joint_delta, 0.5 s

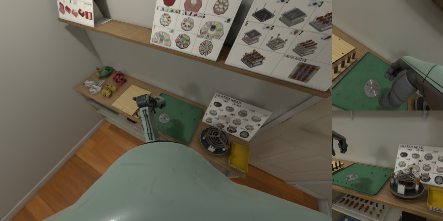R joints -10 12 116 -28 -100 39, 596 11 1110, 1 1 -100, 77 -64 0, 54, tips 20 18 149, 30 90 150, 8 92 150, -14 48 80. Torso joints 839. Base. Camera 101 -7 1807, 56 -5 -83, -10 -100 0

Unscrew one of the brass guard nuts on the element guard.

R596444526423446635481t500510500i500493500m500490500r500500500 B500500500
